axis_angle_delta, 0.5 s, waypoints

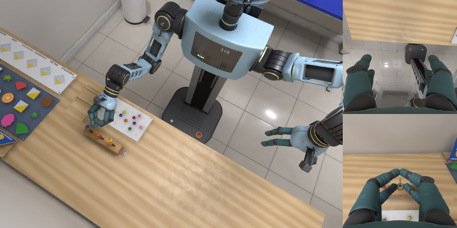R 568 -297 210, 84 -4 -54, -5 -100 0, 0, tips 19 -7 130, 19 6 130, -19 15 131, -19 -13 131. L 405 342 455, 0 0 -100, 0 -100 0, 112, tips 19 66 131, 19 -66 131, -19 -66 131, -19 66 131. Base. Camera 716 68 1078, -36 -12 -93, -47 88 6

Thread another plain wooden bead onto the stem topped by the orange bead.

right position: 0.9 0.0 0.0; rotation: -0.29 -0.88 0.37 0.3; thumb: 0.0 0.2 -0.1; index: 0.0 -0.3 -0.1; middle: 0.0 -0.6 -0.2; ring: 0.0 0.5 -0.2
left position: -0.1 0.0 0.0; rotation: -0.97 0.01 0.23 0.1
base: 0.0 -0.1 0.0
